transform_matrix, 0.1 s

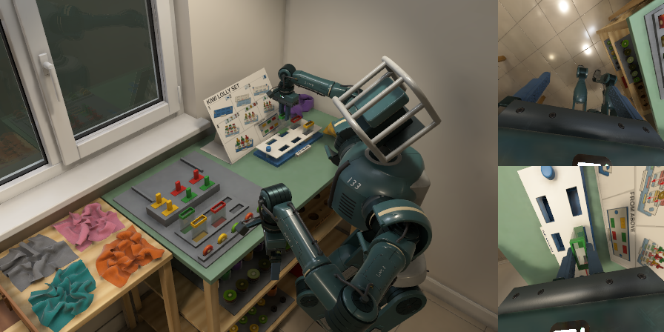R 200 -694 147, 1 1 -100, 68 -73 0, 21. L 362 206 249, 0 0 -100, 0 -100 0, 110. Base. Camera 485 976 1136, -6 -80 -60, -100 7 0
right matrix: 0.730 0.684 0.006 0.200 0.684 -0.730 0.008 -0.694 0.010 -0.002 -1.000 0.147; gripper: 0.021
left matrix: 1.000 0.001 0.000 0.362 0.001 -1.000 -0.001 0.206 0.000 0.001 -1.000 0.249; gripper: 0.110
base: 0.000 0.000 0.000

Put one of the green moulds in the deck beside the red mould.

right matrix: 0.729 0.684 0.004 0.195 0.684 -0.729 0.003 -0.701 0.005 0.001 -1.000 0.136; gripper: 0.000
left matrix: 1.000 0.001 0.000 0.362 0.001 -1.000 0.000 0.206 0.000 0.000 -1.000 0.249
